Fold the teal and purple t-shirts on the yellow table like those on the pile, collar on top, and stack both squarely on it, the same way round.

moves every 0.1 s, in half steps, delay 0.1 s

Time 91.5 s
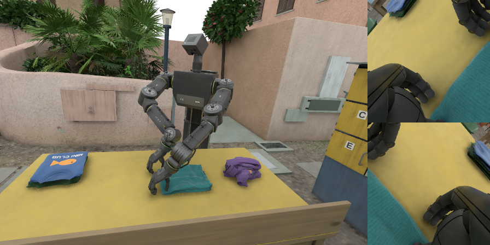C520 R479636442511599505408512462033t512517604i517562605m503563605r489563602l477564592e450557501 L488636408512599500599488505033t513483605i518438605m503438605r490438602l476436592e541564463

Lt500501500
hold
Rt501499500
Rt501499500
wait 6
Rt502499500
Lt500501501
hold
Rt501503500i500498500m500497500r500497500l500496500 Lt500498500i500503500m500503500r500503500l501504500
R502508501t500505500i500496500m500496500r500495500l500495500 L496510492t500494500i500505500m500504500r500505500l501505500
R503508503m500496500r500495500l500495500 L499510492m500504500r500505500l500505500
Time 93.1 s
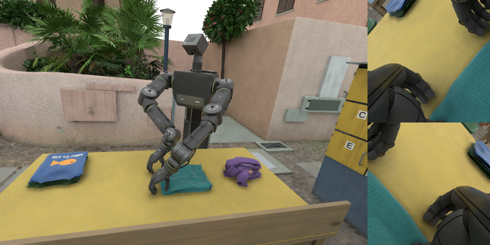C520 R479636442511599505408512462032t513517604i517561605m503561605r489562602l477562592e450557501 L488636408512599500599488504032t513483605i518439605m503439605r490439602l477438592e540564463

R505508504t500504500i500496500m500496500r500495500l500495500 L502510491t500495500i500505500m500504500r500505500l500505500
R503508503t500504500i500496500m500496500r500495500l500495500 L504508493t500494499i500505500m500504500r500505500l500505500
R504508501t500504500i500496500m500496500r500495500l500495500 L504510493t500494499i500505500m500504500r500505500l500505500
R506508502t500504500i501496500m500496500r500495500l500495500 L504510493t500495500i500505500m500504500r500505500l500505500
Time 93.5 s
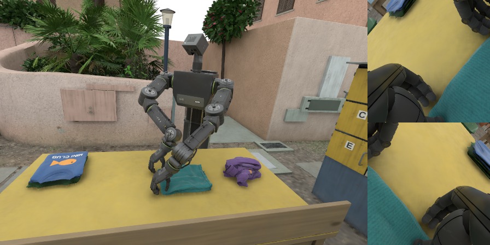C520 R480636442511599504408512462022t513521604i517556605m503556605r489555602l477556592e450557501 L489636408512599500599488505021t513478604i518445605m503444605r490445602l477444592e542564462

R506508502t500504500i501496500m500496500r500495500l500495500 L504510493t500496500i500505500m500505500r500505500l500505500
R506508502t500504500i500496500m500496500r500495500l500495500 L504508493t500496500i500505500r500505500l500505500
R506508502t500504500i500496500m500496500r500495500l500495500 L504510493t500495500i500505500m500505500r500505500l500505500
R507508504t500504500i500496500m500496500r500495500l500495500 L505510494i500506500m500505500r500505500l500505500
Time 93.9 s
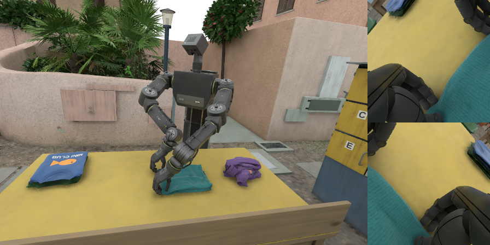C520 R481636443511599504408512462012t512526604i518551605m503551605r489548602l477549592e451557501 L490636408512599500599488504011t513474605i518451606m503449605r490452602l477451592e545564461

R507510504t500504500i500495500m500496500r500495500l500495500 L505510494t500495500i500506500m500505500r500505500l500505500
R507510504t500504500i500494500m500496500r500494500l500495500 L505510494t500494500i500507499m500505500r500505500l500505500
Rt500504500i500493499m500495500r500494500l500495500 Lt500494500i500508498m500506500r500505500l500506500
R502508501t500504500i500492499m500495500r500494500l500495500 Lt500493500i500508498m500506500r500505500
